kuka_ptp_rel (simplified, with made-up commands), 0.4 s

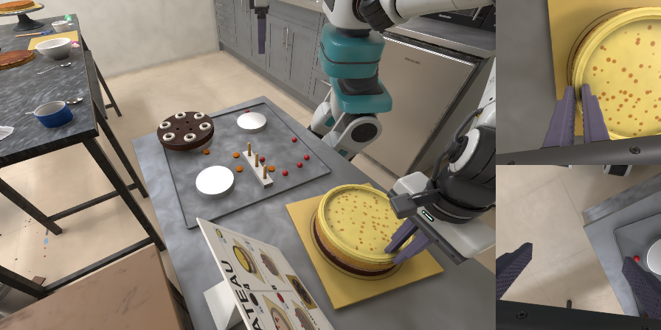R joints 95 16 -79 105 -82 100 -90, 373 -15 218, 0 0 -100, 0 100 0, 128. L joints 42 117 -91 67 -47 61 -36, 80 766 89, 1 -2 -100, 44 -90 2, 10. Torso joints 355. Base. Camera 332 985 545, 9 -70 -71, -100 -8 -5

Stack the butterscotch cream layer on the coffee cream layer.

R: PTP_REL {A1 0.01, A2 -0.07, A3 -0.01, A4 -0.06, A5 0.00, A6 0.01, A7 0.01}
L: PTP_REL {A1 -0.38, A2 0.13, A3 0.10, A4 0.68, A5 -0.46, A6 -0.89, A7 0.63}
L: GRIP(38.2)
